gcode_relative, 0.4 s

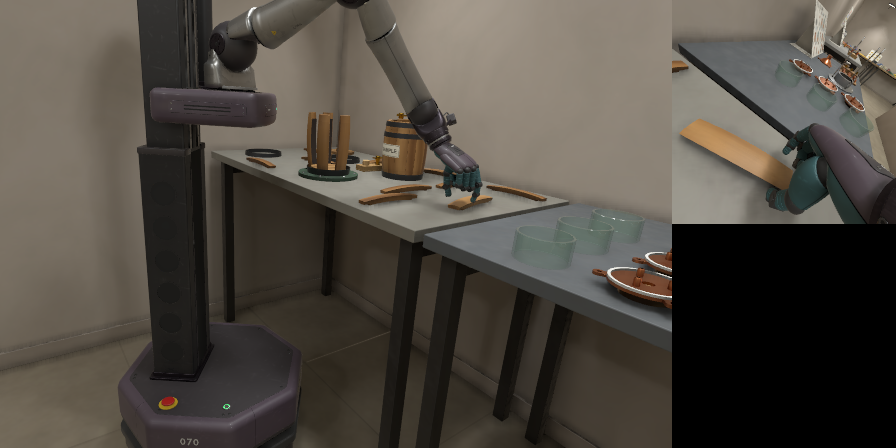R 655 -48 838, 12 13 -98, 73 -68 0, 35, tips 15 12 124, 15 81 125, 7 43 74, -10 40 66, -22 39 60. Base. Camera 331 -1135 1073, 1 96 -29, 100 1 6

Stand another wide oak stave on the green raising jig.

G91 G1 X-0.7 Y-0.2 Z-14.8 A0.0 B0.0 C0.0 S27.6
M100 (thumb) 0.1 2.2 0.0
M100 (index) 0.0 -5.8 0.0
